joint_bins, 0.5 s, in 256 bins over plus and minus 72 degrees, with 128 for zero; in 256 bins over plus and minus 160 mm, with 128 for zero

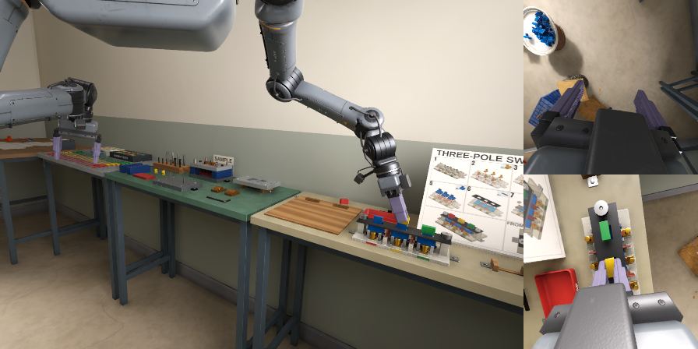R joints 60 5 120 96 43 -21 -56, 142 -638 79, -23 -33 -91, -82 58 0, 14. L joints -23 15 3 129 14 -100 13, 314 357 177, 10 20 -97, 38 -91 -15, 94. Torso joints 609. Base. Camera -573 -210 334, 98 -4 -21, -3 -100 5

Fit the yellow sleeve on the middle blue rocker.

125 128 131 123 124 129 133 0 128 128 128 128 128 128 128 255 128 128 128 128
